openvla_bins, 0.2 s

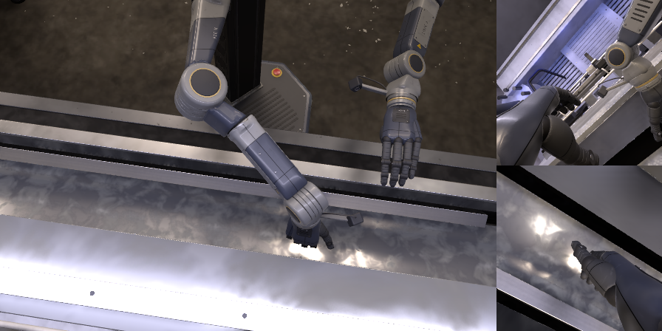R 164 128 1099, 24 -27 93, -12 94 31, 0, tips 65 96 80, 23 68 98, 5 71 104, -12 65 99, -30 59 85. L 294 14 945, -5 95 30, 23 -28 93, 84, tips 15 3 125, 21 -96 126, 4 -96 125, -12 -97 122, -28 -96 107. Camera 1988, 1 -35 -94

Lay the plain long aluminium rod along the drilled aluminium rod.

132 129 127 128 128 128 0 128 128 128 128 128 128 128 128 128 128 128 128 128 128 128 128 128 128 128 128 128 222 128 128 128 128 128 128 128 128 128 128 128 128 128 128 128
